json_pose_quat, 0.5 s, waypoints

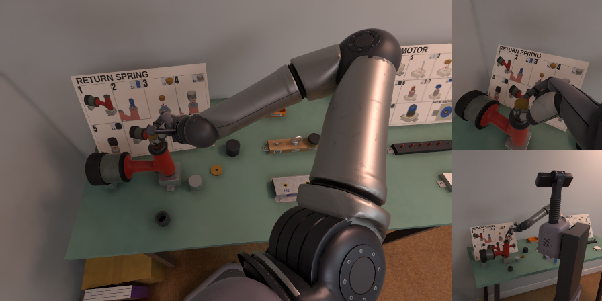R 503 -107 241, 32 60 -73, 88 -48 0, 12, tips 12 22 105, 13 57 105, 6 37 55, -8 34 50. Base. Head -37 57. Camera 107 -44 714, 44 -33 -84, -60 -80 0
{"arm": {"position": [0.503, -0.107, 0.241], "rotation": [0.188, -0.801, -0.474, -0.314], "gripper": 0.012, "thumb": [0.012, 0.022, 0.105], "index": [0.013, 0.057, 0.105], "middle": [0.006, 0.037, 0.055], "ring": [-0.008, 0.034, 0.050]}, "base": [0.000, 0.000, 0.000], "head": [-0.648, 0.990]}

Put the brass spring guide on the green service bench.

{"arm": {"position": [0.502, -0.094, 0.249], "rotation": [0.188, -0.801, -0.475, -0.313], "gripper": 0.000, "thumb": [0.014, 0.036, 0.101], "index": [0.015, 0.043, 0.101], "middle": [0.006, 0.038, 0.053], "ring": [-0.008, 0.035, 0.047]}, "head": [-0.646, 0.989]}
